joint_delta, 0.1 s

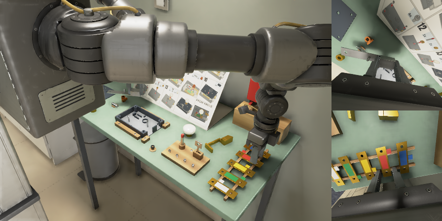R joints 89 51 -125 92 -55 -2 -139, 487 -432 38, 0 0 -100, 100 1 0, 31. L joints 91 11 -117 104 -64 -6 33, 456 97 81, 0 0 -100, 53 -85 0, 40. Torso joints 814. Base. Camera -173 -649 659, 60 56 -57, 68 -74 0

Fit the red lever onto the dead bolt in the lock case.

L491408510499490493478490 B500500500
